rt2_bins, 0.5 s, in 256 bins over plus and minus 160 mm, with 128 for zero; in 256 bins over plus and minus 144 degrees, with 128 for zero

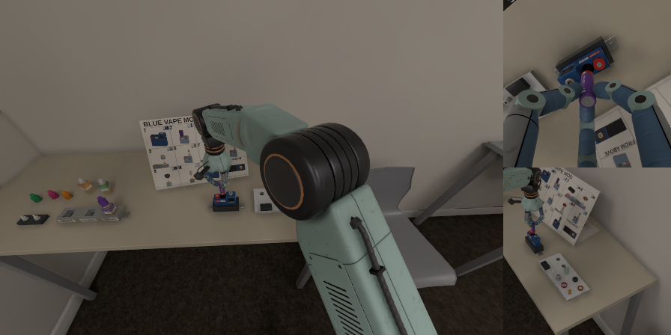R 511 298 996, 0 -1 -100, 87 50 -1, 13, tips 0 -14 147, 13 8 147, -12 7 146. Camera 57 206 1498, 73 -3 -69, -4 -100 0

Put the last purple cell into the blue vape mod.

0 127 130 123 128 128 128 254 128 128 128 128 128 128 128 128 128
